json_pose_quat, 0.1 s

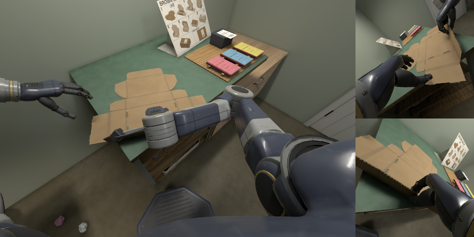R 383 -1 861, 9 0 -100, 100 1 9, 0, tips 16 41 124, 25 53 125, 9 54 125, -10 40 63, -21 39 57. L 512 275 921, 10 -24 -97, -37 89 -26, 65, tips 55 -28 121, 23 -111 121, 4 -106 126, -13 -101 121, -28 -94 107. Base. Head -14 54. Camera 104 -17 1297, 56 -15 -81, -25 -97 0
{"right": {"position": [0.383, -0.001, 0.861], "rotation": [0.031, 0.702, 0.710, 0.031], "gripper": 0.000, "thumb": [0.016, 0.041, 0.124], "index": [0.025, 0.053, 0.125], "middle": [0.009, 0.054, 0.125], "ring": [-0.010, 0.040, 0.063], "little": [-0.021, 0.039, 0.057]}, "left": {"position": [0.512, 0.275, 0.921], "rotation": [0.024, -0.191, 0.973, -0.129], "gripper": 0.065, "thumb": [0.055, -0.028, 0.121], "index": [0.023, -0.111, 0.121], "middle": [0.004, -0.106, 0.126], "ring": [-0.013, -0.101, 0.121], "little": [-0.028, -0.094, 0.107]}, "base": [0.000, 0.000, 0.000], "head": [-0.251, 0.950]}

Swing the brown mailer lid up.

{"right": {"rotation": [0.031, 0.702, 0.711, 0.031], "thumb": [0.019, 0.072, 0.108], "index": [0.020, 0.038, 0.119], "middle": [0.005, 0.040, 0.117], "ring": [-0.010, 0.040, 0.061], "little": [-0.020, 0.039, 0.055]}, "left": {"gripper": 0.034, "thumb": [0.061, -0.100, 0.077], "index": [0.026, -0.142, 0.099], "middle": [0.004, -0.150, 0.106], "ring": [-0.017, -0.138, 0.104], "little": [-0.039, -0.119, 0.089]}, "head": [-0.248, 0.949]}
